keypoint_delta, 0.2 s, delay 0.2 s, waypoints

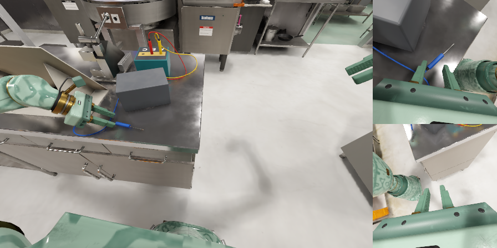R 374 161 266, -57 80 17, 29 0 96, 26. L -279 378 315, 59 78 21, 33 1 -94, 40. Base. Camera 426, 0 79 61, 100 0 0

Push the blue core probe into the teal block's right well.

R500500500 L510505501499500499500499500 B500500499
